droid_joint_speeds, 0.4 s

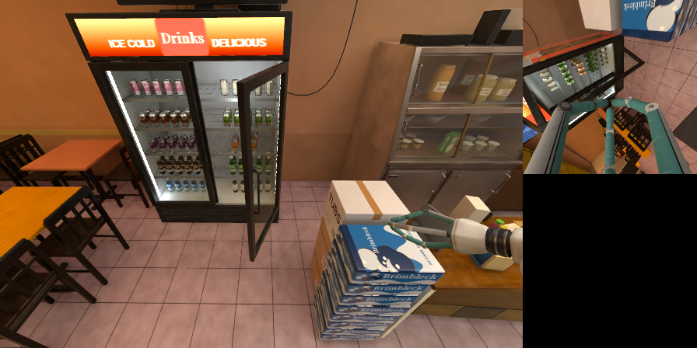R joints 124 86 -68 105 116 -83 -126, 523 -425 487, 68 48 -55, -73 53 -44, 9, tips 0 -11 200, 9 6 200, -9 5 199. Torso joints 326. Base. Head 0 36. Camera 109 -12 987, 81 0 -59, 0 -100 -1

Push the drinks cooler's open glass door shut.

[0.00, -0.01, 0.00, 0.01, -0.01, 0.00, 0.01, 0.95, 0.000, 0.000, 0.000, 0.000, 0.000, 0.000, 0.000, 0.000, 0.000, 0.000, 0.042, 0.019, 0.000, 0.00, 0.00]
